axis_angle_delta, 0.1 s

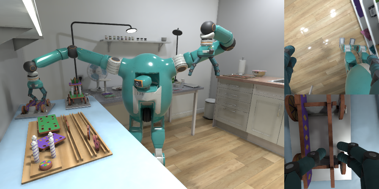R 161 -746 97, -26 -7 -96, -31 95 1, 19, tips 0 -19 146, 12 18 147, -12 18 147. L 316 314 299, 0 0 -100, 0 -100 0, 126, tips 0 75 145, 12 -74 147, -12 -74 147. Base. Camera 1250 3 414, -97 -3 -25, -3 100 0

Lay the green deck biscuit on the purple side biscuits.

right position: 0.8 0.6 1.0; rotation: 0.03 -0.05 -1.00 4.9; gripper: 4.4; thumb: 0.0 -1.6 0.0; index: 0.0 1.6 0.0; middle: 0.0 1.6 0.0
left position: 0.0 0.0 0.0
base: 0.0 0.0 0.0
